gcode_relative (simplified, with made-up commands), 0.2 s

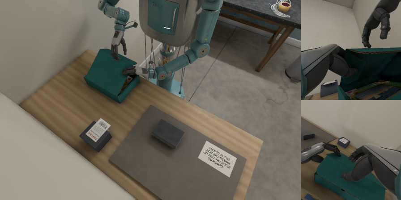R 406 -102 203, 17 29 -94, 98 1 18, 50, tips 15 14 124, 21 79 126, 4 79 125. L 467 -37 142, 53 -79 -31, -50 0 -87, 17, tips 15 -30 124, 22 -62 126, 4 -62 126. Base. Camera 942 468 922, -43 -30 -85, -55 84 -1

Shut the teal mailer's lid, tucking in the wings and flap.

T1 G91 G1 X0.1 Y0.3 Z-14.3 A0.1 B-0.4 C-0.1 S50.1
T2 G91 G1 X0.0 Y0.0 Z0.0 A0.0 B0.0 C0.0 S13.6
